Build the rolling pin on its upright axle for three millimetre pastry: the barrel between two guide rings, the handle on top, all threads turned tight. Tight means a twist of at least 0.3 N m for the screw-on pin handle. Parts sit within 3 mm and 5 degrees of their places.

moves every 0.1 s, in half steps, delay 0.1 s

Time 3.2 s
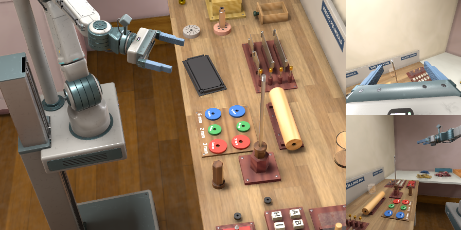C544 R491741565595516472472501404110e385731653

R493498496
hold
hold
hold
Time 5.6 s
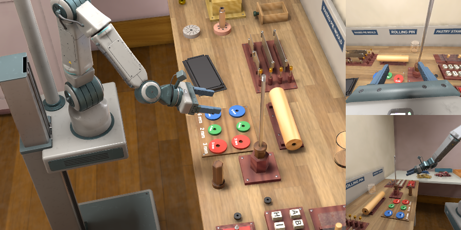C544 R518811584588543521525496403078e414724605

R537602529498476512500
R537602529498478512500e579540413
R537602529498478512500e578548419
R535598528498478512500e577554428
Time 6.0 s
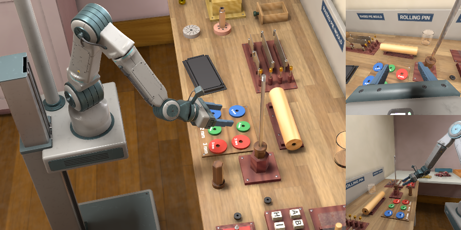C544 R526833590579550534541497409078e430732586

R533594527498480512500
R529582522499482511500
R523566517498486508500
R515546510500490504500
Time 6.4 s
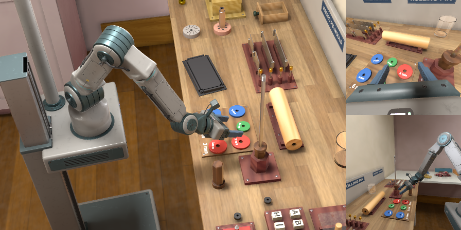C544 R532850595570556544553500415078e444743576

R509528509498494504500
R504514505499498502500
hold
hold
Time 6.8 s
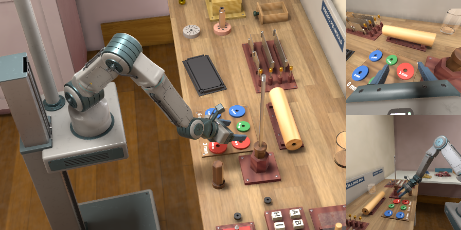C544 R533855596568558545555500417078e447745575

hold
hold
R502506501
R504516500
R510530503
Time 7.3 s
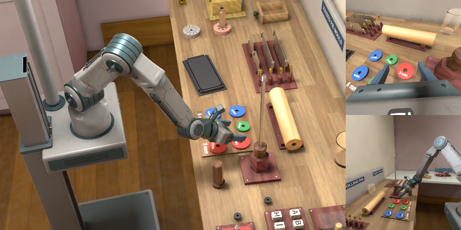C544 R534856596568558545555500417078e448746574

R513542505
R514550508
R515552506
R514544508
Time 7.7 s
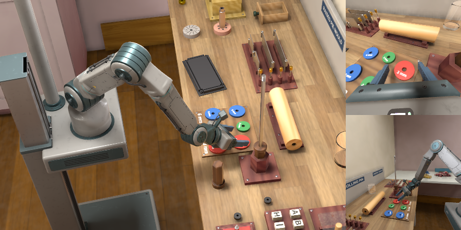C544 R536865597568558545555500417078e455754571

R511534506
R505520503
R502510501
hold
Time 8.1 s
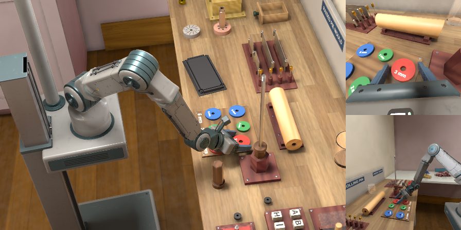C544 R538871598568558545555500417078e459758570

hold
R500500500
hold
R500500500500500500477
hold
R500498500
